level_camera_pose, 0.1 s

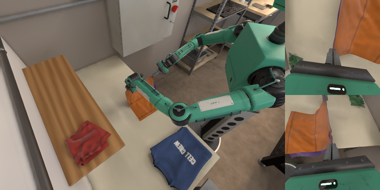R 144 837 823, -69 69 -21, -58 -37 73, 2. L -58 843 659, -18 92 33, 57 38 -73, 3. Base. Camera 1776, 4 81 58, 100 -5 0
R536709456431569479442463573002 L485711415482592533557538427003 B500500500

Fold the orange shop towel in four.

R538709452431569478441463572001 L488710410481592533558538428000 B512492496
